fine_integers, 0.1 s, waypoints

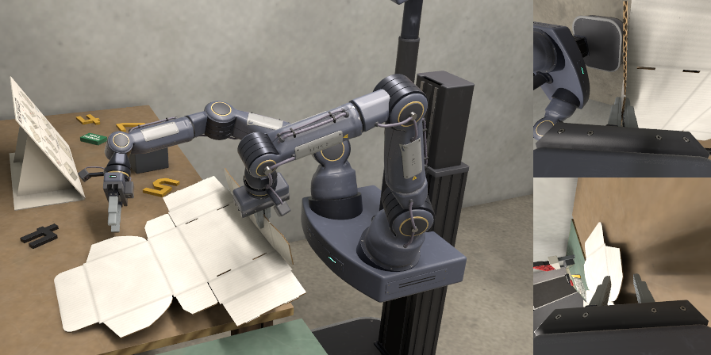R 719 -112 54, 24 75 -61, -19 -58 -79, 40. L 433 176 160, -21 -37 -90, 97 0 -23, 3. Base. Camera 905 1285 844, -36 -83 -43, -92 39 2
71851,-11152,5449,-22083,3517,-1713,3991,43255,17611,16001,20496,21464,-6456,266,0,0,0

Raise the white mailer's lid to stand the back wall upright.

71976,-10968,4530,-21770,3524,-1760,3991,43165,17579,18073,20525,21655,-7059,25,25,-18,-2
